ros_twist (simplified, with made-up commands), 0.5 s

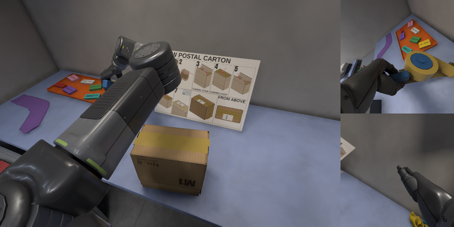R 558 -300 1114, 56 15 -82, 79 21 57, 29, tips 55 104 75, 27 143 97, 4 151 105, -18 145 98, -41 125 83. L 472 632 939, 0 0 -100, 40 -92 0, 13, tips 22 -34 124, 19 -64 127, 4 -59 125, -12 -51 120, -28 -57 109. Base. Head 35 40. Camera 94 48 1363, 59 44 -68, 57 -82 -4

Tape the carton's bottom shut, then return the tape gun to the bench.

right_twist: {linear: {x: 0.000, y: 0.000, z: 0.000}, angular: {x: 0.00, y: 0.00, z: 0.00}}
right_gripper: {position: 0.028}
right_thumb: {thumb_x: 0.000, thumb_y: 0.000, thumb_z: 0.000}
right_index: {index_x: 0.000, index_y: 0.000, index_z: 0.000}
right_middle: {middle_x: 0.000, middle_y: 0.000, middle_z: 0.000}
right_ring: {ring_x: 0.000, ring_y: 0.000, ring_z: 0.000}
right_little: {little_x: 0.000, little_y: 0.000, little_z: 0.000}
left_twist: {linear: {x: -0.025, y: -0.011, z: -0.038}, angular: {x: -0.01, y: 0.00, z: 0.00}}
left_gripper: {position: 0.000}
left_thumb: {thumb_x: 0.005, thumb_y: 0.048, thumb_z: 0.022}
left_index: {index_x: -0.001, index_y: -0.036, index_z: 0.015}
left_middle: {middle_x: -0.001, middle_y: -0.012, middle_z: 0.005}
left_ring: {ring_x: 0.000, ring_y: 0.000, ring_z: 0.000}
left_little: {little_x: 0.000, little_y: 0.000, little_z: 0.000}
cmd_vel: {linear: {x: 0.000, y: 0.000}, angular: {z: 0.000}}
head: {pan: 0.00, tilt: 0.00}
